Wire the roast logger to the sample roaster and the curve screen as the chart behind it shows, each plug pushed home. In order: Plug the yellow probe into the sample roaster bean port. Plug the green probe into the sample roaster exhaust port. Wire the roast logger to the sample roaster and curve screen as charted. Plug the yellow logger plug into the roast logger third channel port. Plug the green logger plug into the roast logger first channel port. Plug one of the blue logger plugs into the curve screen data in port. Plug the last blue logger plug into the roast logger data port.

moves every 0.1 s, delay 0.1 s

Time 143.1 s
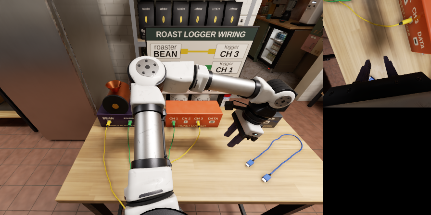C542 R573618330474596500497499600038e498551329

R537507478500470499500e533518508
R536508479501471500500
R533509481501473500500
R525511486500480499500
R515513492500487499500
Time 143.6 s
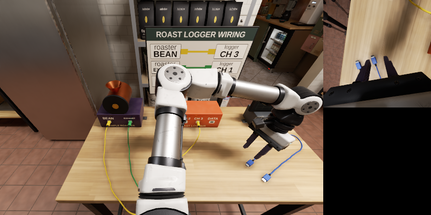C542 R591624320477597488450499587038e513556331

R506509496
hold
R500500500
hold
hold
R501512499
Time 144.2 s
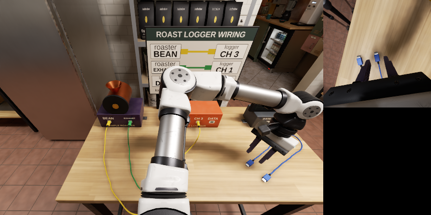C542 R592625319478597488448499585038e514557332

R501523499499501500500
R501528499
R500523499
R500516499
R500509499
